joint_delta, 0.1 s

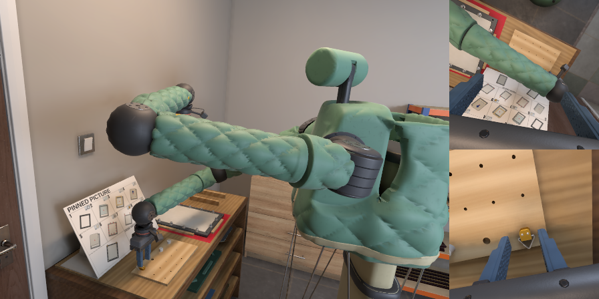R joints 58 21 -81 92 60 -88 80, 735 50 66, 0 0 -100, 20 98 0, 39. L joints 100 21 -85 110 -79 95 -90, 634 -96 511, 0 0 -100, 0 100 0, 110. Torso joints 857. Base. Camera 317 983 794, 13 -96 -25, -99 -15 6

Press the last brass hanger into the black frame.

R494498498492495506496500
